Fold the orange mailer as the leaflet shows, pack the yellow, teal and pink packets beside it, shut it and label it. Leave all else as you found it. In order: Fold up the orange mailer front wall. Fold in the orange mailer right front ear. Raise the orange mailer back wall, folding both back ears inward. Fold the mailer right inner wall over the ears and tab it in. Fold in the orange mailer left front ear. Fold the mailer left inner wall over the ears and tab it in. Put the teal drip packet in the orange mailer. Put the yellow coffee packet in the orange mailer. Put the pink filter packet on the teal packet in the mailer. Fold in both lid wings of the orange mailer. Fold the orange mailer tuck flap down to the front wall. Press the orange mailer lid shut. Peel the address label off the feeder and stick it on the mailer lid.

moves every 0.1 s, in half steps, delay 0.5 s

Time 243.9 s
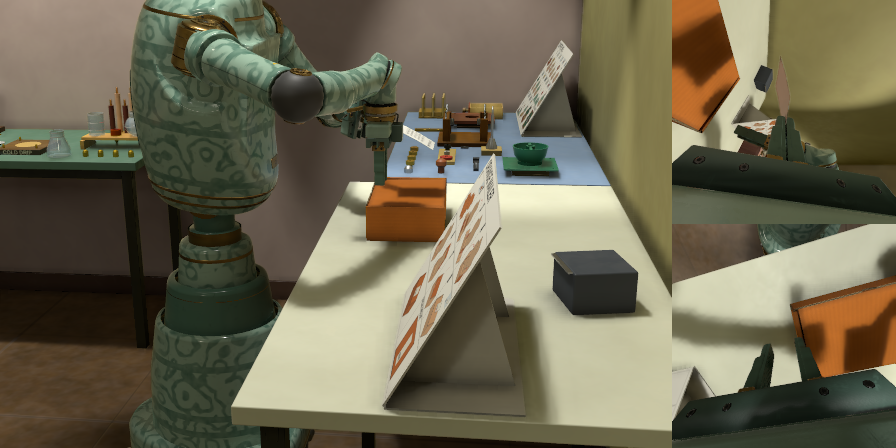C517 R518619707500600500518500598030e479564647 L527595743563513424517401497000e496606855

L496566502
L497558500
L499552502
L499532502
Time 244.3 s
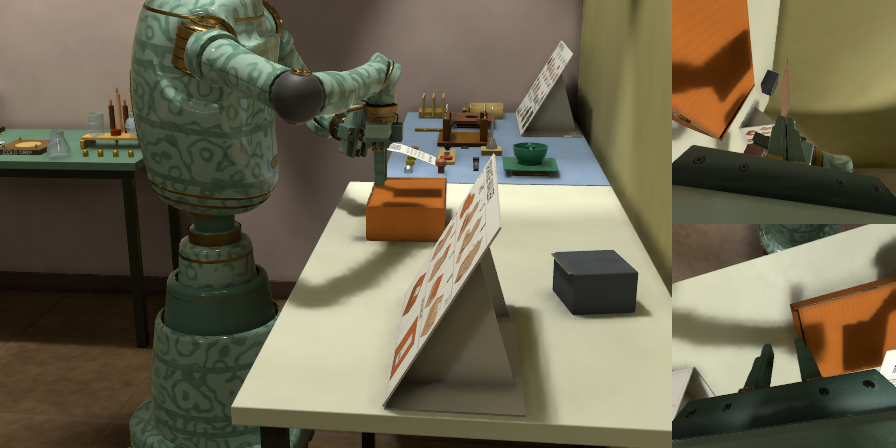C517 R518619707500600500518500598030e479564647 L526611744565513425517401498000e486611857

hold
hold
hold
hold
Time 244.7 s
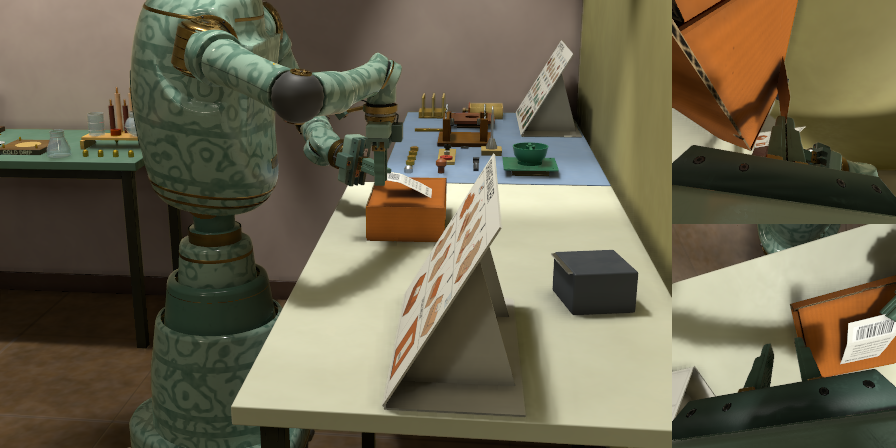C517 R518619707500600500518500598030e479564647 L526626744566513426517401498000e480614857

R527506533500498500500 L500498503
R555514568 L502498507
R566518586500498500500 L504500511
R565518584500496500500 L502500510
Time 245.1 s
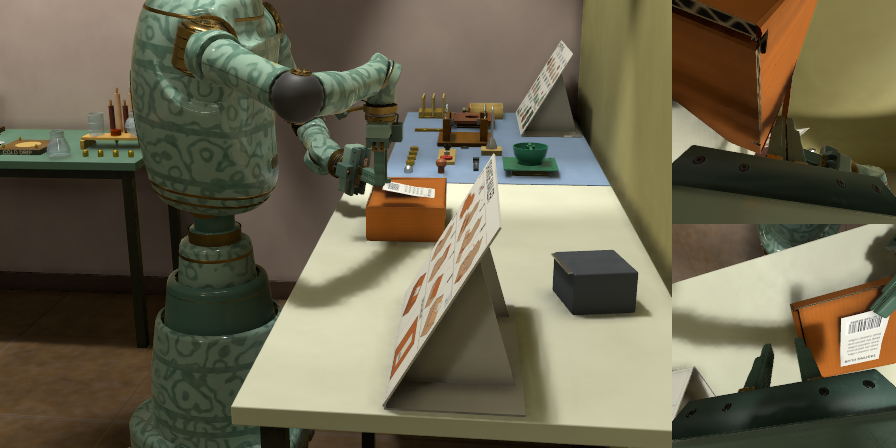C517 R518619707500600500518500598030e479564647 L525628744566513426517401498000e480615857

R564518582 L499498507
R563518580501496498500 L499498507
R555526571 L501500508500502500500
R543536555 L502500507
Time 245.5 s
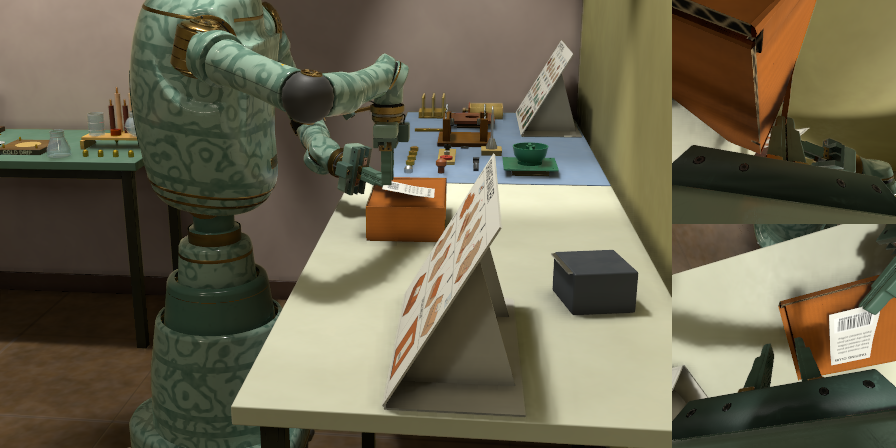C517 R526621716500600500517500599030e489566658 L526628745566513426517401498000e480614858

R524546531e505536544 L500498503
R507550511
R499532502
R498516499
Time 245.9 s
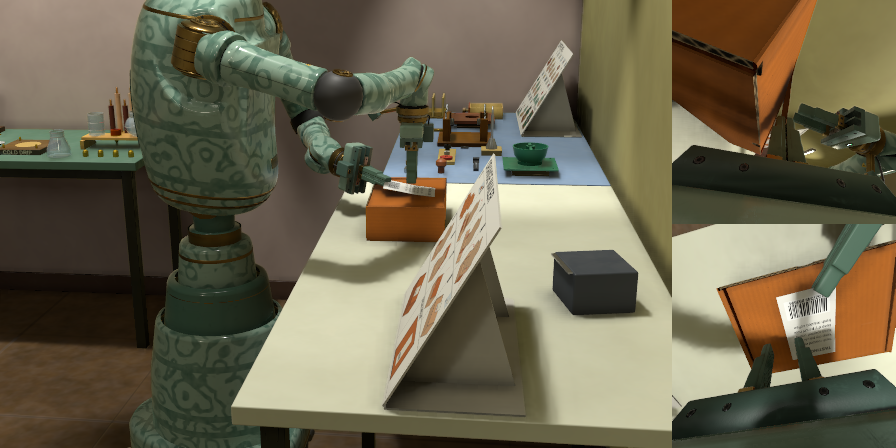C517 R541627735499600500514500599030e500569677 L526628747565513425517402498000e479613860

hold
L498498499500500500510
L498496499500500500508
L498494499500500500514
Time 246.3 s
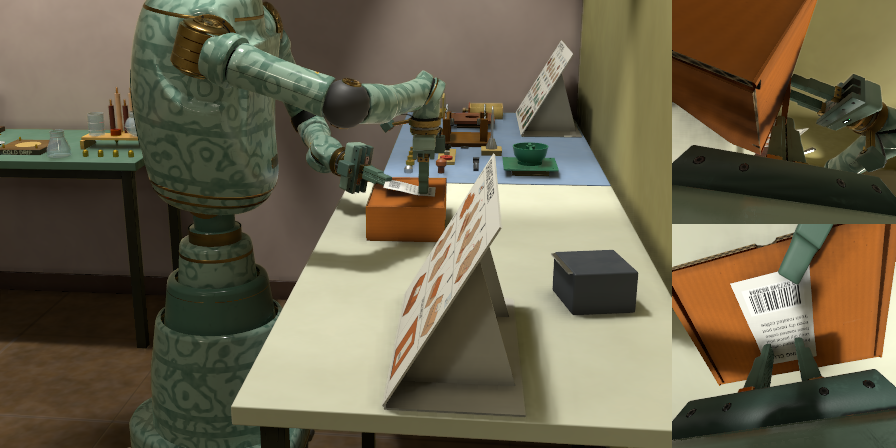C517 R544634739500600500514500599030e500574683 L526628748565513425517401498000e480613860

L500494500
L499494504
L482492524
R498510499 L467492548500500500519e480480548
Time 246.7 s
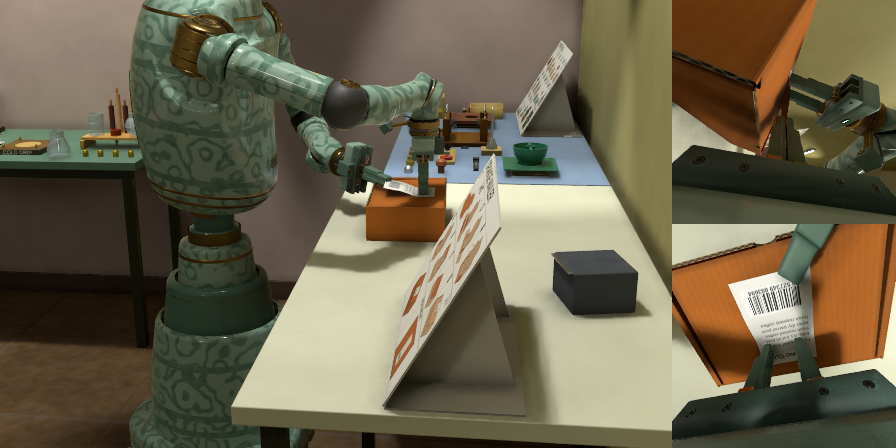C517 R544634739501600500514500599030e500574683 L526628748565513425517401498006e480613860

R494488500 L472490573
R486464501 L486490593
R468462504 L501486603
R451488505 L510486606
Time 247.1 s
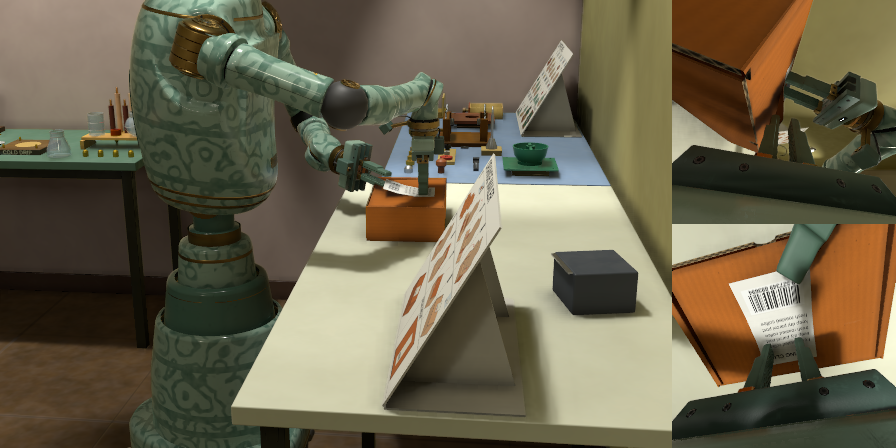C517 R544634739501600500514500599030e500574683 L525627749565513425517401498014e478612862

R462526504 L514490604e483416575
R482550503 L513490595
R494538500 L510494559500500500500
R496514499 L503498521
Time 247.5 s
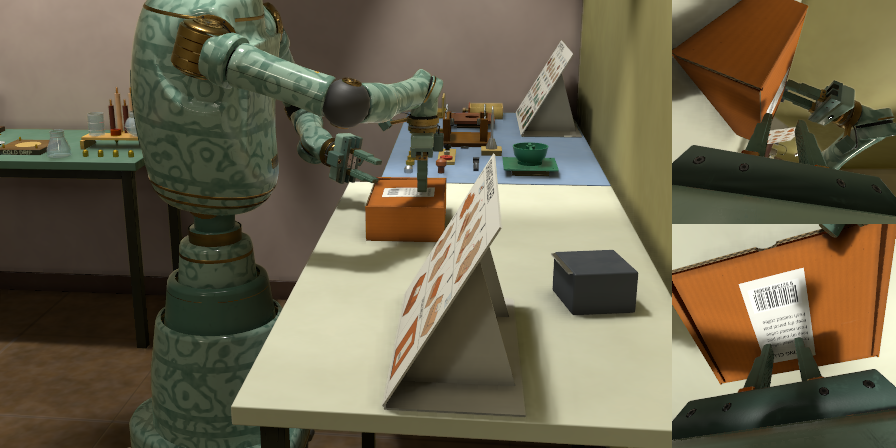C517 R542629739501600500514500599030e500571680 L520625766565513425517402497033e473601880

R496514499
R496508499500498503500
R490486499
R483462501
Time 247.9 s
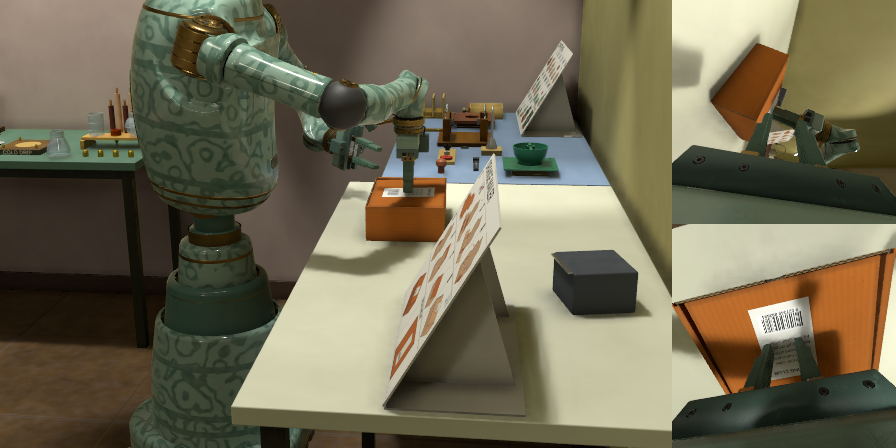C517 R536634740501600500514500599030e499574679 L523622787565513425517402497033e470585892

R468462504
R452490507
R462528504
R480550502e487540502
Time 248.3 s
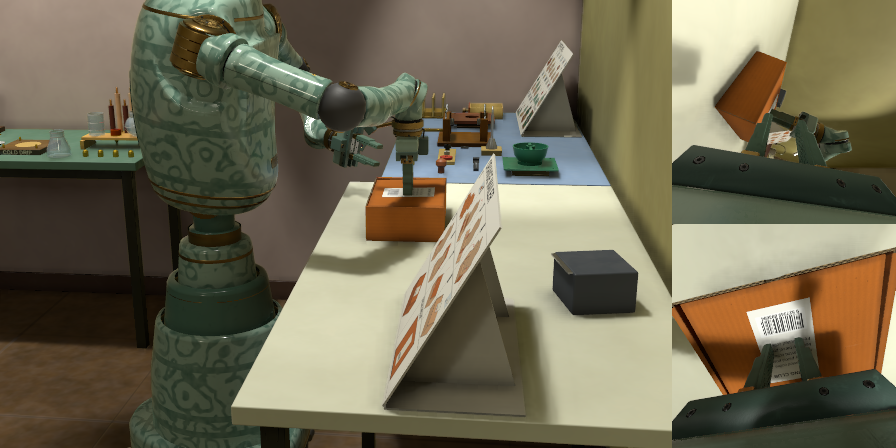C517 R535634740501600500513500599030e499574678 L523622788565513425517402497033e470585893

R493538502
hold
R497514500
hold
